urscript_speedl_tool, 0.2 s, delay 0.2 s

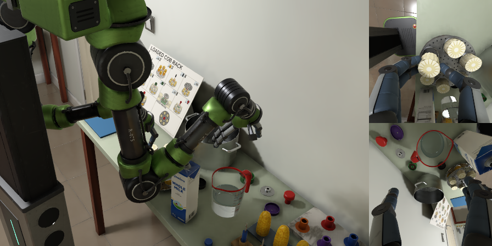R 192 735 981, -9 94 34, -96 1 -28, 126, tips 0 -75 145, 12 74 147, -12 74 147. L -124 904 1125, 0 100 0, 79 0 61, 35, tips 0 25 145, 12 -26 146, -12 -28 147. Base. Camera 1902, 2 57 82, 100 -3 0

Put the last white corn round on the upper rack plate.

speedl(in_tool([-0.001, -0.002, 0.009, 0.00, 0.00, 0.00]), a=5) # right
rq_move(0) # right
set_thumb([0.000, 0.028, -0.001]) # right
set_index([0.000, -0.020, 0.000]) # right
set_middle([0.000, -0.020, 0.000]) # right
speedl(in_tool([0.001, 0.004, 0.006, 0.00, 0.00, 0.00]), a=5) # left
rq_move(215) # left
set_thumb([0.000, 0.000, 0.000]) # left
set_index([0.000, 0.005, -0.005]) # left
set_middle([0.000, 0.000, 0.000]) # left
set_base([0.000, 0.000, 0.00])
